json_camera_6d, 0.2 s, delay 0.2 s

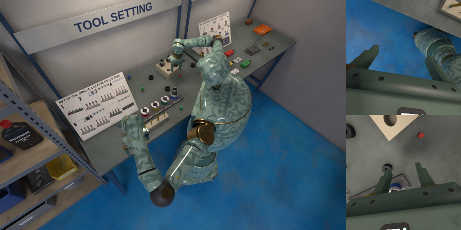R 24 -358 1349, -7 56 83, 91 -30 28, 56. L -178 155 879, -7 56 83, 70 -57 44, 110. Base. Camera 1069, 7 -55 -83
{"right": {"position": [0.024, -0.358, 1.349], "rotation": [-0.402, -0.774, 0.490, 0.913, -0.296, 0.282], "gripper": 0.056}, "left": {"position": [-0.178, 0.155, 0.879], "rotation": [-0.714, -0.606, 0.351, 0.697, -0.568, 0.438], "gripper": 0.110}, "base": [0.000, 0.000, 0.000]}

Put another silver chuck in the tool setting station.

{"right": {"position": [0.029, -0.452, 1.419], "rotation": [0.098, -0.823, 0.559, 0.993, 0.121, 0.005], "gripper": 0.056}, "left": {"position": [-0.178, 0.155, 0.879], "rotation": [-0.714, -0.605, 0.351, 0.697, -0.568, 0.438], "gripper": 0.110}, "base": [0.000, 0.000, 0.000]}
